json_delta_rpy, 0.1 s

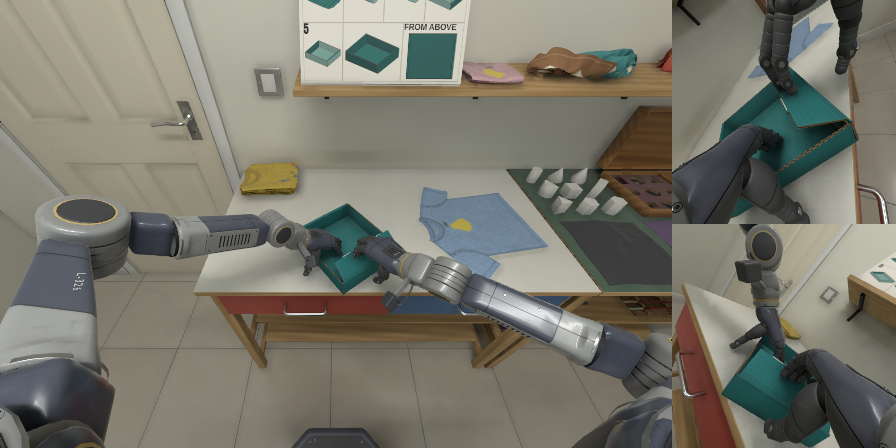R 507 -82 880, 30 22 -93, 74 56 37, 63, tips 15 6 124, 21 83 125, 4 85 125, -12 88 122, -28 89 109. L 566 36 817, 0 1 -100, -62 79 0, 96, tips 15 12 123, 21 -106 124, 4 -106 125, -12 -106 122, -28 -104 102. Base. Head 0 46. Camera 110 -1 1445, 70 0 -72, 0 -100 0

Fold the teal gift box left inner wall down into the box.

{"right": {"position": {"x": 1.5, "y": 1.3, "z": -1.1}, "rotation": {"roll": -1.0, "pitch": 1.2, "yaw": 0.0}, "grip": 0.63, "thumb": {"thumb_x": 0.0, "thumb_y": 1.3, "thumb_z": 0.0}}}
